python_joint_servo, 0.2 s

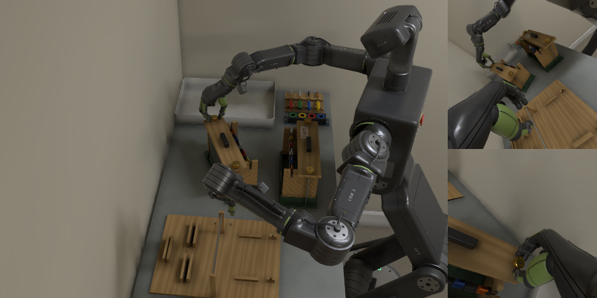R joints 76 20 -72 82 -122 68 -150, 591 -6 172, 0 0 -100, 86 51 0, 20, tips 15 27 125, 24 62 126, 7 61 126, -10 41 66, -21 39 60. L joints 119 93 -107 102 125 -87 -67, 341 408 244, 0 1 -100, -20 98 1, 31, tips 15 -24 124, 23 -70 125, 6 -69 125, -10 -40 66, -21 -39 59. Torso joints 448. Base. Camera -61 1376 1390, 30 -68 -67, -92 -40 -1
right.servo_j([1.334, 0.351, -1.265, 1.426, -2.135, 1.179, -2.624])
right.gripper.move(0.020)
right.move_thumb(0.015, 0.027, 0.125)
right.move_index(0.024, 0.062, 0.126)
right.move_middle(0.007, 0.061, 0.126)
right.move_ring(-0.010, 0.041, 0.066)
right.move_little(-0.021, 0.039, 0.060)
left.servo_j([2.069, 1.621, -1.868, 1.780, 2.179, -1.521, -1.163])
left.gripper.move(0.031)
left.move_thumb(0.015, -0.024, 0.124)
left.move_index(0.023, -0.070, 0.125)
left.move_middle(0.006, -0.069, 0.125)
left.move_ring(-0.010, -0.040, 0.066)
left.move_little(-0.021, -0.039, 0.059)
torso.move(0.448)
base.move(0.000, 0.000, 0.000)

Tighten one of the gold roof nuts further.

right.servo_j([1.333, 0.352, -1.266, 1.429, -2.135, 1.180, -2.623])
right.gripper.move(0.003)
right.move_thumb(0.016, 0.041, 0.121)
right.move_index(0.023, 0.058, 0.124)
right.move_middle(0.006, 0.059, 0.124)
right.move_ring(-0.010, 0.041, 0.063)
right.move_little(-0.021, 0.039, 0.057)
left.servo_j([2.069, 1.622, -1.867, 1.781, 2.179, -1.521, -1.162])
left.move_little(-0.021, -0.039, 0.058)
